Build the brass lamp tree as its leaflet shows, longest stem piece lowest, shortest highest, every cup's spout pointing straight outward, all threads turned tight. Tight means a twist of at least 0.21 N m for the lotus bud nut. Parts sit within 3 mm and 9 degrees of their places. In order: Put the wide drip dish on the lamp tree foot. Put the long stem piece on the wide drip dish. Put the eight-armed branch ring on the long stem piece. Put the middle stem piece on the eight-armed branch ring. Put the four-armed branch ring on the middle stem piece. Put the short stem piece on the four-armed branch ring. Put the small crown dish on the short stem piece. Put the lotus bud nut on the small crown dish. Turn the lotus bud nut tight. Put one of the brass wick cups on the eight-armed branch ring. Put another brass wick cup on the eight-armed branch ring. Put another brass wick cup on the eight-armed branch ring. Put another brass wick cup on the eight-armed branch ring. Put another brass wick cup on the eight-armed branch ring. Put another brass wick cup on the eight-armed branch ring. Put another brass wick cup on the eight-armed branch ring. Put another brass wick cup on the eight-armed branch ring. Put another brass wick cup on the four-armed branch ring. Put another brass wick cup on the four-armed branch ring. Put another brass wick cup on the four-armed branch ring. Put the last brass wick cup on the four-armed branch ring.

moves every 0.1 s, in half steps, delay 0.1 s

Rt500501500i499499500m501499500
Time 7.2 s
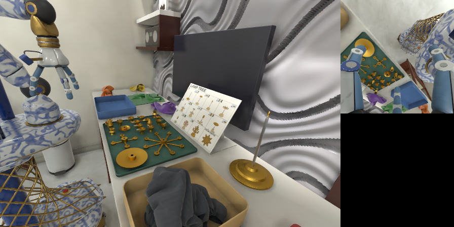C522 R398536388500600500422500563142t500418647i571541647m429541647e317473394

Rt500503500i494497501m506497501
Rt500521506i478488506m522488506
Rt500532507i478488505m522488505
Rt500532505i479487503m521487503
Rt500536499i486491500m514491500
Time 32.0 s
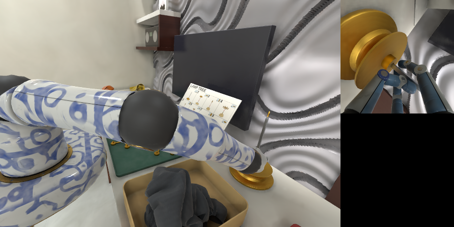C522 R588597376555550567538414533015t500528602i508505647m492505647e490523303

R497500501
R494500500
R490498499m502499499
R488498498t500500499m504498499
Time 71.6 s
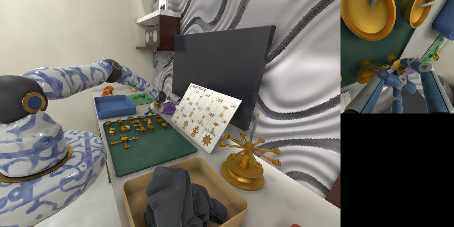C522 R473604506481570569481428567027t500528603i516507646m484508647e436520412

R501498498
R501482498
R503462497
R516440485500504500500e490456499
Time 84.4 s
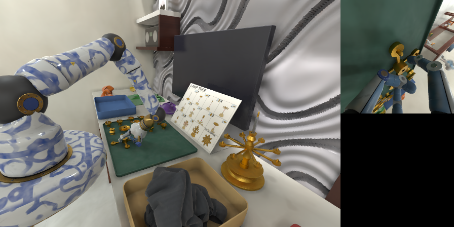C522 R443610424432570521433429521045t500528603i528516647m473516647e445497404

hold
Ri495497500m507495499
Ri492496499m511494497
Ri488495497m515492495
Ri485494496m518491493
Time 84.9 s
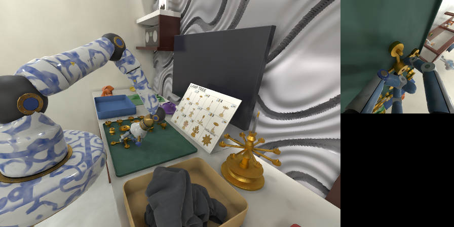C522 R443610424432570521433428521034t500528602i521510648m479510648e445497404

Ri483493493m520491491
Ri481494492m521492491
Ri481496492m521494491
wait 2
R501486498
R503468499
R510444495500504500500
R523426489500508500500
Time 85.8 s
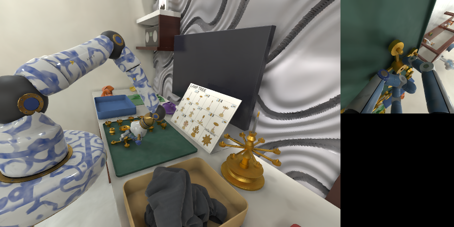C522 R444605424432570521433429521033t500528603i521509648m479507648e444491401

R550420478500516500500e508446467
R578422466500524500500e520456461
R596428458501530503500e533464456
R600436453501532503500
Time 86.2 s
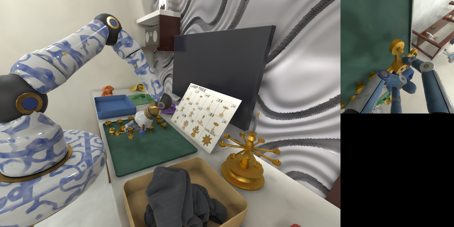C522 R457588419437571532437429531033t500528602i521509648m479507647e447481393

R602440453500534500500
R603442454500534500500
R603444454500534500500e535490462
R603444454500534500500e532494465
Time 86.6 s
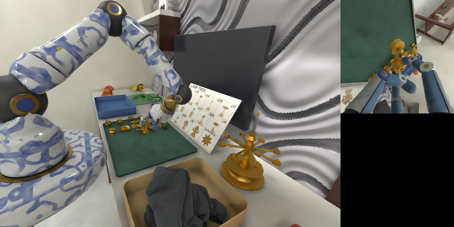C522 R481575409447570547447429546033t500528603i521509648m479507647e456476383

R603444454500536500500e533494461
R603444454500536500500e536496460
R603446454500534500500e535498462
R603446456503534499500e532502463
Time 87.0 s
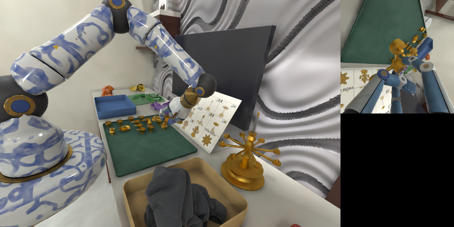C522 R504563399461571559461429559033t500528602i521509648m479506647e463475374

R603446456503536499500
R603444456500536500500
R603444456500536500500
R605444457501536498500
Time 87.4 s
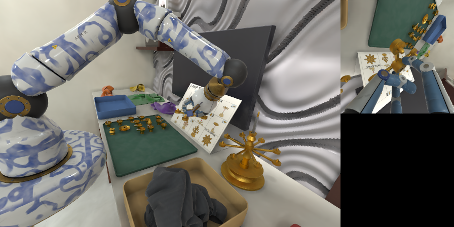C522 R528551390477571567478430568033t500528602i521509648m479506647e470477365

R605446457503534499500e534520463
R604448459503534499500e537526462
R608452460501534498500e540532453
R612456461503532497500
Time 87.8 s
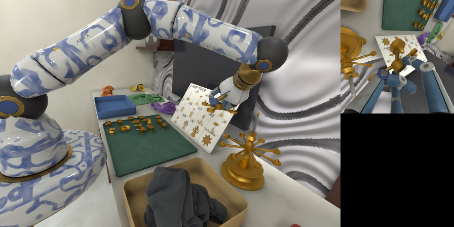C522 R555538379497571570498430571032t500528603i521509648m479506647e479483356

R610470467503528497500
R601484472503524497500
R577492481503518497500
R549498488505510498500
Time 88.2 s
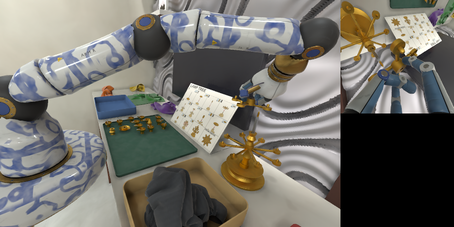C522 R576534373509571569510430571033t500528602i521509648m479506647e490498340

R525500496505506498500
hold
hold
R501496503501500498500
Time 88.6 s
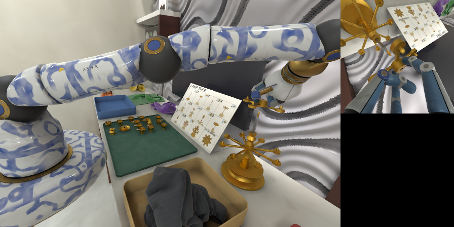C522 R579534372511570570512429569032t500528603i521509648m479506647e492502335

hold
R500498500
hold
hold
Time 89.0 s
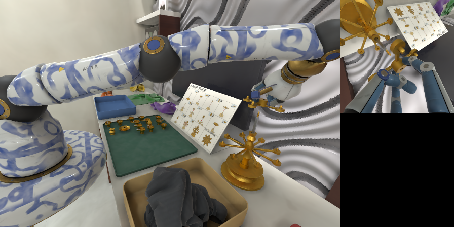C522 R579534372511570570511429569032t500528603i521509648m479506647e492502335

hold
R497502497501496498500
R494508494503492497500
R492516493504490495500
R490524492504490495500
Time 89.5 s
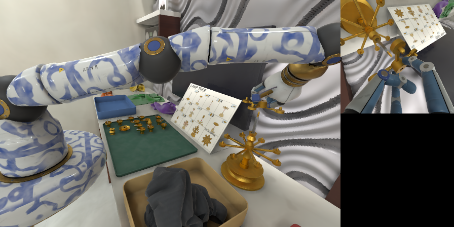C522 R578536371510569572506427568032t500528602i521509648m479506647e492502335

R493528495503492497500
R497528497
R499528497
R498530499
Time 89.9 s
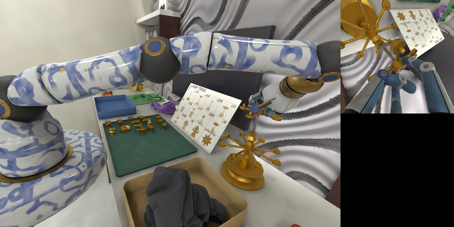C522 R577543371508567574503426567032t500528603i521509648m479506647e492503337

R498536499
R498544499
R498552499
R498554499e501518515
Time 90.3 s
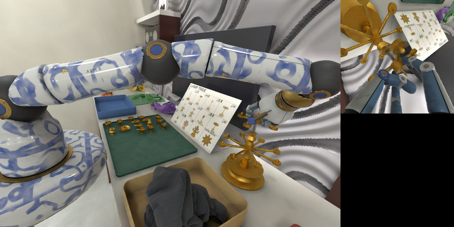C522 R577553371508567574503426567032t500528602i521509648m479506647e493505339

R498542499e502516511
R498530499e502514507
R498516499
R498508499
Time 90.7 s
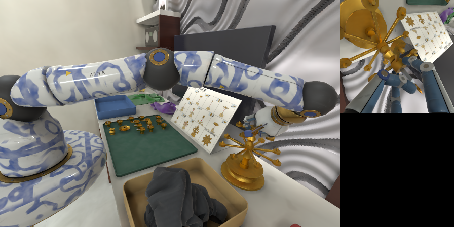C522 R577560371508567574503426567032t500528603i521509648m479506647e493508341

hold
hold
Ri509505500m491505500
Ri512507500m489506500
Ri511506499m490506499
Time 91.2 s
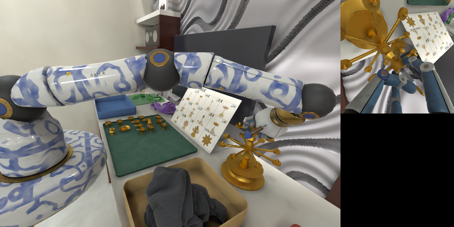C522 R577561371508567574503426567036t500528602i523511648m477507647e493509341

R500500500i508505500m490507500
Ri501502500m497505500
Ri498501500m501504500
Rm503502500
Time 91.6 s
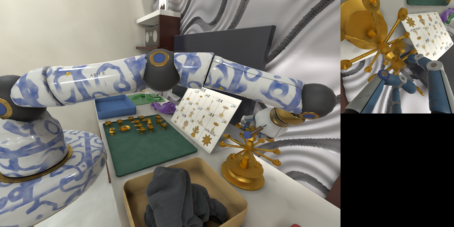C522 R577561371508567574503426567051t500528602i532516648m467515647e493509340

Ri498500499m503501500
hold
hold
R498494487
R496490469i500501500
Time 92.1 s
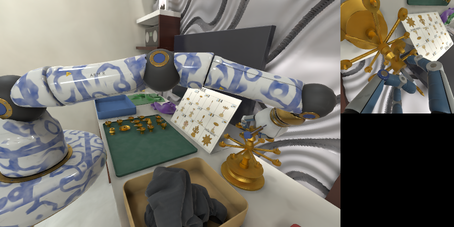C522 R577560371508567574503426567048t500528603i530516647m470517647e493508340

R493484455
R486478450
R468476465496500501500
R446480491493498502500
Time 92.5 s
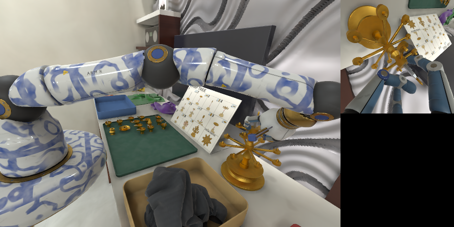C522 R575557361508567573503426567048t500528602i529517647m470517647e492502339

R420486522489498502500
R402494543486498503500e440412597
R393506555484498503500e429424598
R392516559482498502500e423434589
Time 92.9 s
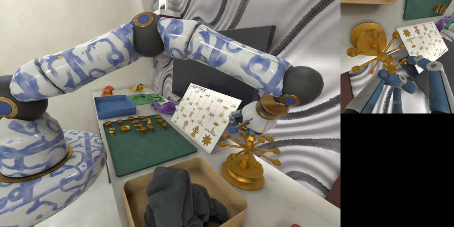C522 R557555366508573568503431573048t500528603i529517647m470517647e479484358

R391520561482498504500e419442579
R393524562482498504500e416450568
R393528562482498504500e415456559
R393528562482498504500e411460553
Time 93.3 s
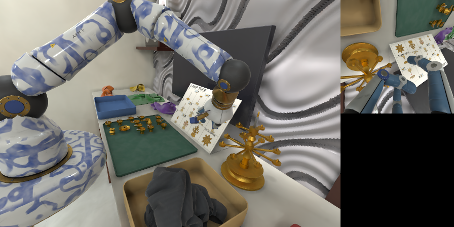C522 R533561379507580559504441580048t500528602i530517647m471517647e461472373

R395528562482498504500e409466546
R395528562482500504500e409472540
R395528562484500503500e409474533
R395530562484500503500e410478527
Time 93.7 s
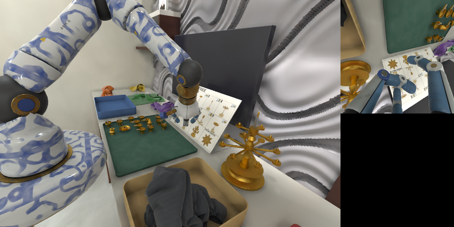C522 R509567392506587548505451587048t500528602i530517647m471517647e440464381

R395530562482500504500e410484521
R396528560482500502500e410490519
R397528561484500503500e413496518
R397530561484500503500e417504517
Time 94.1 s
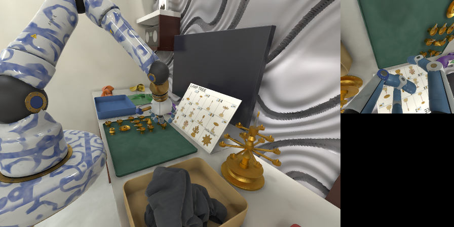C522 R486574405505593537506463593048t500528603i530517647m471517647e421462385

R397530563484500503500e416508517
R397530563484500503500e417514517
R397530563487500502500e415522518
R397530563487500502500e415530518
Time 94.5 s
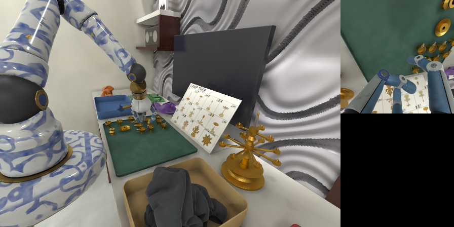C522 R463581418503597525506475597048t500528602i530517647m471517647e401465389

R397530561484500503500e417536517
R397532563484500503500e421544514
R397532563486500503500e423550513
R397534561486500503500e430554513
